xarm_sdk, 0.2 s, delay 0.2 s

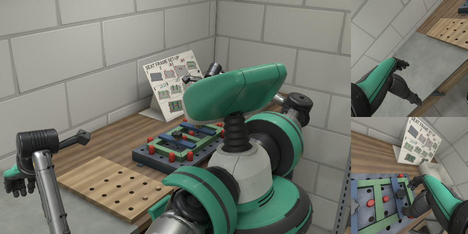R 494 -502 171, 0 0 -100, 73 -68 0, 60, tips 14 9 124, 24 84 125, 6 84 126, -10 41 60, -22 40 55. L 360 382 270, 0 0 -100, -97 24 0, 96, tips 15 12 123, 21 -106 124, 4 -106 125, -13 -107 122, -28 -104 102. Base. Camera -336 800 804, 55 -74 -40, -80 -60 1
right.set_servo_cartesian([493.5, -501.5, 171.2, 179.9, -0.1, 47.2])
right.set_gripper_position(528)
right.move_thumb(14.3, 9.2, 124.0)
right.move_index(24.1, 83.8, 125.1)
right.move_middle(6.4, 83.8, 125.5)
right.move_ring(-9.8, 41.1, 60.5)
right.move_little(-21.8, 39.7, 55.1)
left.set_servo_cartesian([360.1, 382.2, 270.1, -179.8, -0.2, -104.0])
left.set_gripper_position(850)
left.move_thumb(15.1, 12.0, 123.1)
left.move_index(21.1, -105.7, 124.2)
left.move_middle(4.0, -106.2, 125.3)
left.move_ring(-12.5, -106.9, 121.5)
left.move_little(-28.1, -104.4, 102.2)
base.move(0.0, 0.0, 0.0)

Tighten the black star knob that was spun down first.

right.set_servo_cartesian([433.3, -475.8, 201.7, 180.2, 0.0, 63.4])
right.set_gripper_position(540)
right.move_thumb(14.6, 8.8, 124.0)
right.move_index(24.1, 84.3, 125.1)
right.move_middle(6.4, 83.9, 125.6)
right.move_ring(-9.7, 40.4, 66.2)
right.move_little(-21.6, 39.1, 58.5)
left.set_servo_cartesian([359.4, 382.1, 270.3, -179.8, -0.2, -103.9])
